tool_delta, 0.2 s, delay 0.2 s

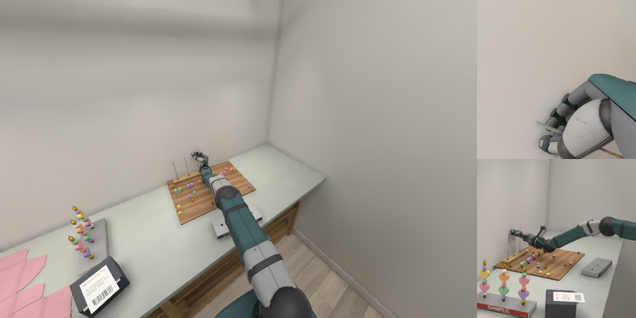R -293 574 893, -83 -29 47, 41 24 88, 1, tips 14 30 124, 20 49 120, 5 43 116. Base. Camera 717, 0 57 82, 100 0 0

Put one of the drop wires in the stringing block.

R497512502499504506525t501505500i502525507m498535512 B500500500
